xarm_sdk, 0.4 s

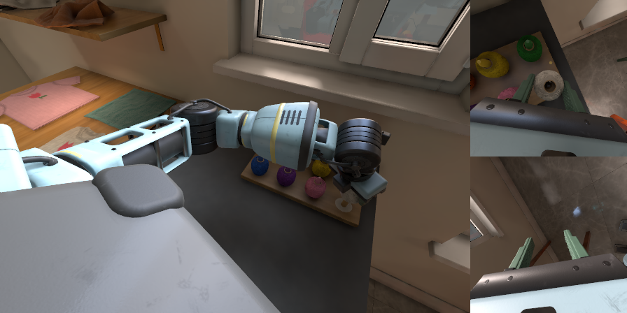R 312 -376 655, 48 0 -87, -87 1 -48, 60. L 609 66 830, 40 -16 -90, -35 -94 1, 53. Base. Head 46 46. Camera 187 58 1263, 49 50 -72, 72 -70 0
right.set_servo_cartesian([311.9, -376.4, 654.9, -151.0, 0.5, -90.5])
right.set_gripper_position(467)
left.set_servo_cartesian([608.6, 66.1, 830.3, 179.1, -25.7, -20.0])
left.set_gripper_position(413)
base.move(0.0, 0.0, 0.0)
head.move(45.8, 45.8)

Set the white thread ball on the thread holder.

left.set_servo_cartesian([608.1, 66.4, 818.5, 179.1, -25.7, -20.0])
left.set_gripper_position(390)
base.move(0.0, 0.1, 0.0)
